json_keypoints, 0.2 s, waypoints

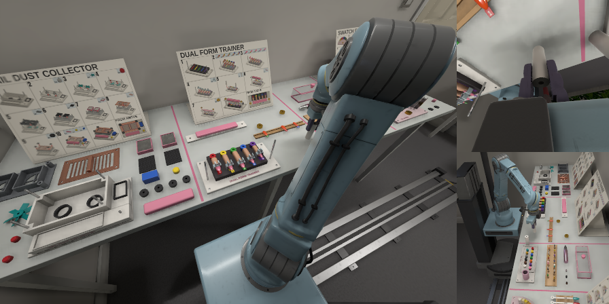R 355 -330 79, 0 0 -100, -26 -97 0, 21. Base. Camera 13 154 502, 61 -25 -75, -38 -92 0
{"arm": {"points": [355.5, -330.4, 199.0, 360.8, -310.7, 79.0, 350.2, -349.9, 79.0]}, "base": [0.0, 0.0, 0.000]}

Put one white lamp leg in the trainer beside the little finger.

{"arm": {"points": [344.4, -250.9, 271.8, 348.4, -235.9, 151.8, 340.3, -265.9, 151.8]}, "base": [0.1, -0.2, 0.000]}
